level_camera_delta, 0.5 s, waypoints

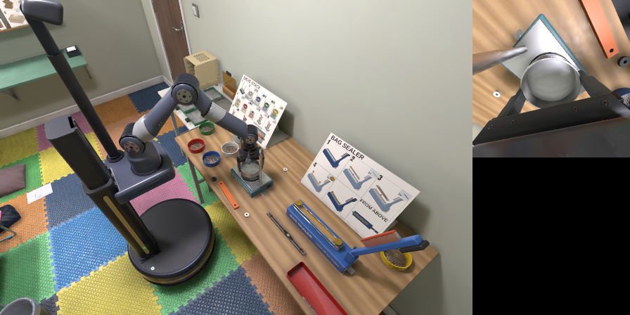R 14 952 839, -1 100 0, -99 -1 -14, 103. Base. Camera 1051, -5 72 69, 100 6 0

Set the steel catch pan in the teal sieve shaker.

R502516498500500500487 B500500500
